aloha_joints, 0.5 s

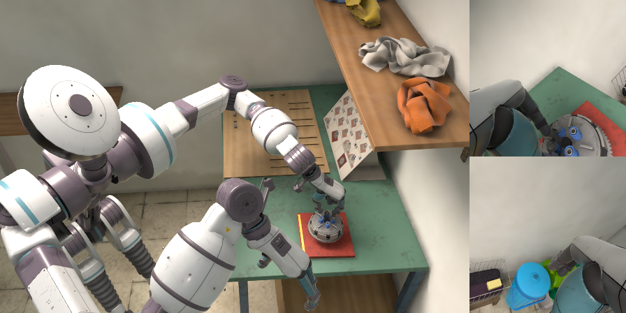R joints 108 14 -58 105 52 -114 70, 687 100 458, 0 0 -100, 100 0 0, 119, tips 21 -14 152, 30 130 154, 6 130 155. L joints -17 72 33 123 42 -69 60, 531 584 127, 0 0 -100, -85 -53 0, 15, tips 21 -33 153, 23 -83 155, 9 -54 93. Torso joints 474. Base. Camera 959 -336 1351, -50 52 -69, 75 66 -4
[-0.302, 1.252, 0.580, 2.142, 0.740, -1.202, 1.040, 0.13, 0.021, -0.033, 0.153, 0.023, -0.083, 0.155, 0.009, -0.054, 0.093, 1.889, 0.252, -1.017, 1.829, 0.902, -1.982, 1.226, 1.00, 0.021, -0.014, 0.152, 0.030, 0.130, 0.154, 0.006, 0.130, 0.155, 0.474, 0.000, 0.000, 0.000]

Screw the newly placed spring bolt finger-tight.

[-0.233, 1.328, 0.465, 2.156, 0.676, -1.364, 1.369, 0.06, 0.021, -0.038, 0.153, 0.024, -0.075, 0.154, 0.009, -0.054, 0.093, 1.886, 0.252, -1.018, 1.829, 0.901, -1.980, 1.226, 1.00, 0.021, -0.014, 0.152, 0.030, 0.130, 0.154, 0.006, 0.130, 0.155, 0.475, 0.000, 0.000, 0.000]
